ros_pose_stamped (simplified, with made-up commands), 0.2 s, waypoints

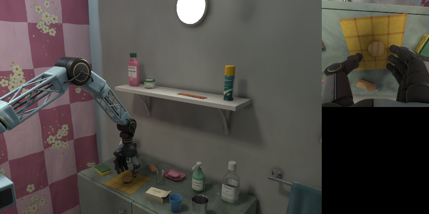R 837 63 64, 0 0 -100, 0 100 0, 72, tips 0 -49 176, 30 46 178, 0 47 178, -30 46 178. Camera -119 -974 805, 75 62 -25, 64 -77 -1
pose: {position: {x: 0.8372, y: 0.0635, z: 0.0637}, orientation: {x: -0.001, y: -1.000, z: 0.000, w: 0.002}}
gripper: {position: 0.0725}
thumb: {thumb_x: 0.0000, thumb_y: -0.0485, thumb_z: 0.1761}
index: {index_x: 0.0303, index_y: 0.0465, index_z: 0.1781}
middle: {middle_x: 0.0000, middle_y: 0.0472, middle_z: 0.1780}
ring: {ring_x: -0.0303, ring_y: 0.0459, ring_z: 0.1779}

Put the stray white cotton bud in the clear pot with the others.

pose: {position: {x: 0.8437, y: 0.0637, z: 0.0765}, orientation: {x: -0.001, y: -1.000, z: 0.000, w: 0.004}}
gripper: {position: 0.0724}
thumb: {thumb_x: 0.0000, thumb_y: -0.0490, thumb_z: 0.1761}
index: {index_x: 0.0303, index_y: 0.0469, index_z: 0.1779}
middle: {middle_x: 0.0000, middle_y: 0.0473, middle_z: 0.1779}
ring: {ring_x: -0.0303, ring_y: 0.0466, ring_z: 0.1774}
